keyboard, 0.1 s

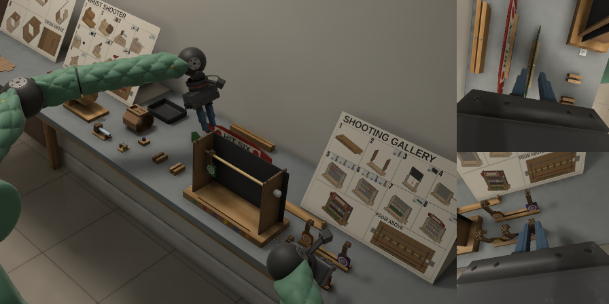R 278 1042 995, 54 60 58, 73 0 -68, 11. L -17 1021 1558, 27 93 -25, -68 0 -73, 24. Base. Camera 1124, 3 58 81, 100 -4 0

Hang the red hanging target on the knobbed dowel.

R> r6 x11
